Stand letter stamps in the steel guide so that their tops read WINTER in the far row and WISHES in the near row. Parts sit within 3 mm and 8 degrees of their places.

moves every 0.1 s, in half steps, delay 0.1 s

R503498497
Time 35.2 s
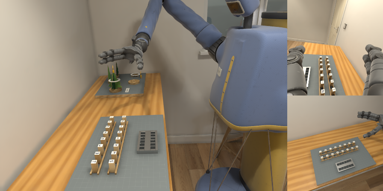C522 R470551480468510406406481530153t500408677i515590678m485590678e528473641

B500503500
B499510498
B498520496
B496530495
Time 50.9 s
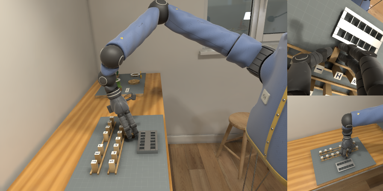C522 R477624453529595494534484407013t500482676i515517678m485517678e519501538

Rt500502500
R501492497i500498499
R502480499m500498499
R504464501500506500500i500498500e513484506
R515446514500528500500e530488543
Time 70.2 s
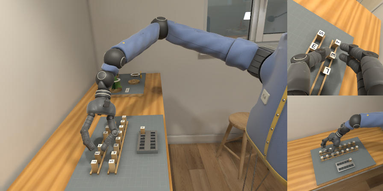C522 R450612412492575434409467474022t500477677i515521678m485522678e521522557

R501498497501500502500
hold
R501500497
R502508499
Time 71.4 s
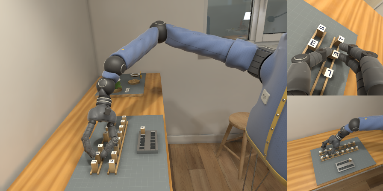C522 R450619412491575434409466474015t500481676i515518678m485519678e519527556

Rt500502500i500498500m500498500
Rt500504500i500496500m500496500
hold
Rt500499500i500501500m500501500
Rt500501499i500500499m500498499
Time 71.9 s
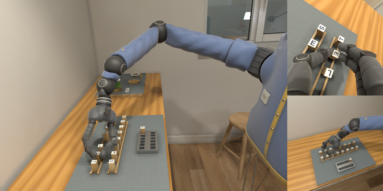C522 R450619412491575434409466474011t500483677i515515678m485518678e520527556

hold
Rt500504499i500498500m500496499
hold
hold
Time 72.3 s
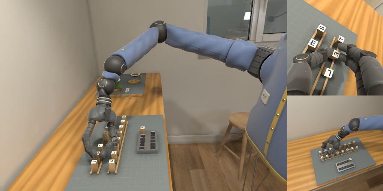C522 R450619412491575434409466474011t500483676i515515677m485518678e519527556

Rt500502499
R502494499
R504478499e504486501
R507456502
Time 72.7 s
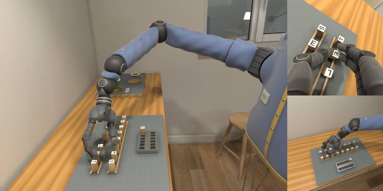C522 R450617412491575434409466474010t500483676i515514677m485518678e520525556

R529436520
R556432545
R583450568e570482576
R599480582e583494589
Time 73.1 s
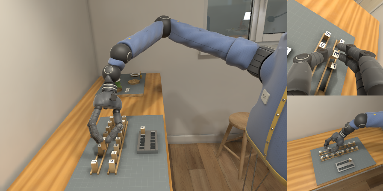C522 R461605421490575434409466475010t500483676i515514677m485518678e531519568

R605496586e590510593
R605504586e594520592
R602514583e594528584
R595524575e589534577
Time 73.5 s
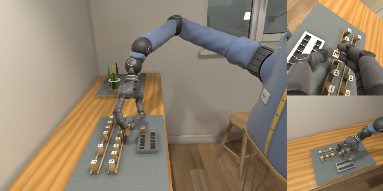C522 R483606441490574434410466475010t500483676i515514677m485518678e551522588

R564534549e558532549
R530538522
R510526505
R504508499502500499500
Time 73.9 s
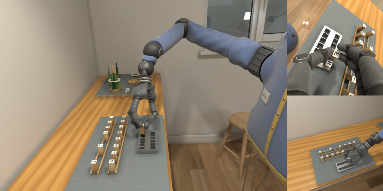C522 R491613448491575434409466475010t500483676i515514677m485518678e559528595

hold
hold
R503500501501498502500
R503504503501498504500
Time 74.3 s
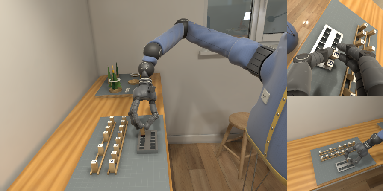C522 R492613448490575434410466474010t500483676i515514677m485518678e559527595

R503508503
R502510499
R501512497
R501514497
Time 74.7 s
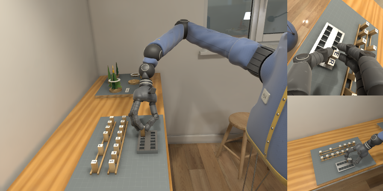C522 R492616449490575435410465474010t500483676i515514677m485518678e559529595

R501514497
R502510499
hold
hold
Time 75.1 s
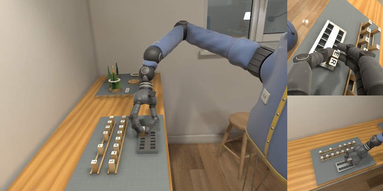C522 R492618449490575435410465474010t500483676i515514677m485518678e558530595

hold
R501498497t500501500m500498499
R501500497t500501500m500499500
Rt500498500i500502500m500502500
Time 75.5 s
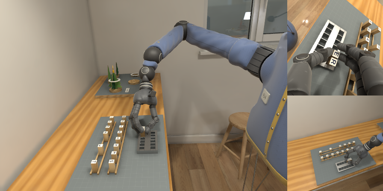C522 R492619449490575435410465474011t500483676i515514677m485518678e558530595

Rt500497500i500503500m500503500
Ri500504500m500503500
hold
R501494497500498500500t500498500i500503500m500501500
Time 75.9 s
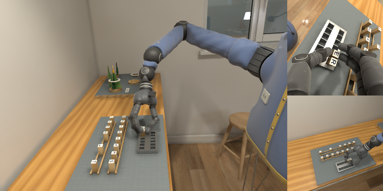C522 R492619449490575435410465474017t500480676i515518677m485521678e558530595

R501478497
R498462492503492501500t500497500i500504501m500501500e497478490
R483452478507464502500e459454458
R468454464511436503500e414462427
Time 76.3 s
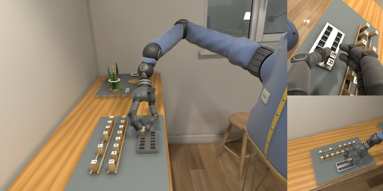C522 R490612447497576435415465462022t500477676i515521678m485521678e554525591

R459466458513426502500i500501500e387490410
R461478458511428503500e381506397
R466484458510432505500e387504389
R470488459509436508500e402484382
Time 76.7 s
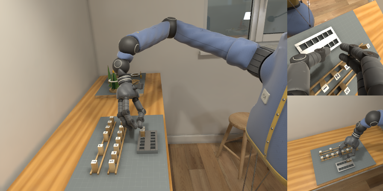C522 R482607439526581448447467422023t500477676i515522678m485522678e531523570

R473492460509438508500e418454375
R471492463509440508500
R471494463507440508500
R472496465505442509500
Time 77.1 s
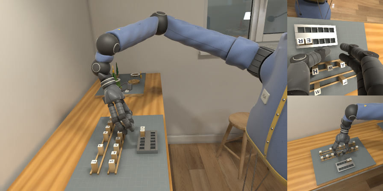C522 R476606432541585467490469406023t500477676i515522678m485522678e517511542

R472496465506442511500
R472498465504440511500e478418337
R471498463504438511500e487424332
R471498463502436512500e495436334
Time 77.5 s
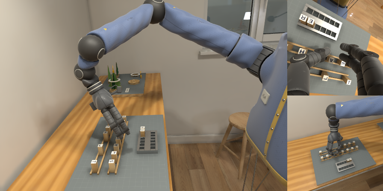C522 R470606425545589488534471411023t500477676i515522678m485522678e512494509

R469498462500434513500e502448340
R466498460498430513500e507464349
R465500455496424514500
R461504451494416514500
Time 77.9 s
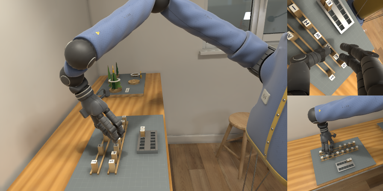C522 R462606417538592508577473442023t500477676i515522678m485522678e515485477

R458502448492410513500
R458506448489410512500e513496408
R459510450488414508500e495520445
R463514455487418506500e485530471
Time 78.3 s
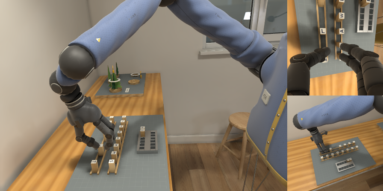C522 R453607408523595520597477496023t500477676i515522678m485522678e519481458

R470518465489438506500e485526486
R483518478492462502500e486522496
R494510489496480501500e487518500
hold
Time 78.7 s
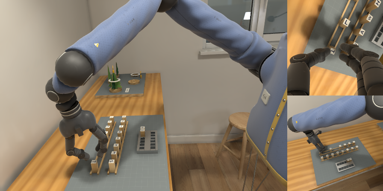C522 R447611401514597521591479537023t500477676i515522678m485522678e516486454

hold
hold
R501498497
R501504497
